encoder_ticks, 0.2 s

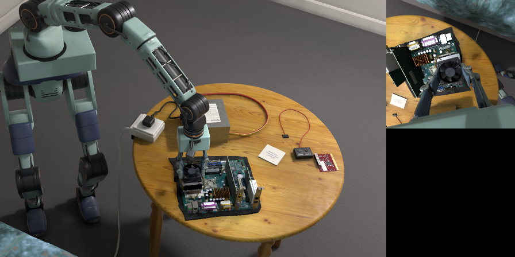R joints -34 63 -4 59 6 55 40, 585 361 102, 2 5 -100, -19 -98 -5, 59. Torso joints 373. Camera 1751 -196 1548, -65 30 -70, 35 93 8
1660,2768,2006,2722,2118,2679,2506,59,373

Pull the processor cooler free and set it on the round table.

1660,2766,2006,2724,2118,2678,2506,50,374
